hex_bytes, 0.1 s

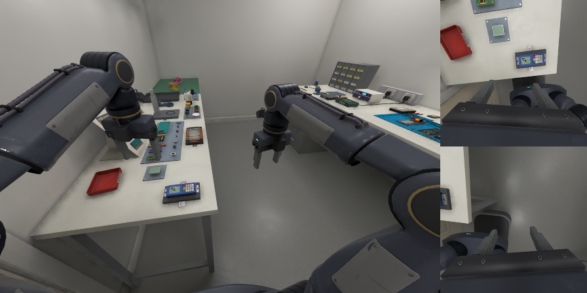R 162 345 385, 0 100 0, 93 0 37, 70. L -229 274 334, 0 100 0, 100 0 -6, 83. Base. Camera 497, 0 59 81, 100 0 0

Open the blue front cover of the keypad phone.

87C70B83A7FC7FA6DF66F7F37A48918017FF96C872800800800
